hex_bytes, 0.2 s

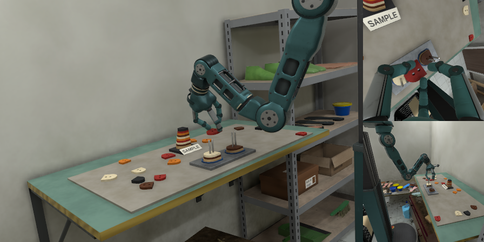R 94 273 1243, 36 86 35, 91 -25 -33, 36, tips 0 -29 153, 17 10 150, -27 15 153. Base. Camera 409, -2 20 98, 99 11 0

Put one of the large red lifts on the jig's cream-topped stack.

6987E976B7D07DA86BDAA800800800800800800800800800800800800
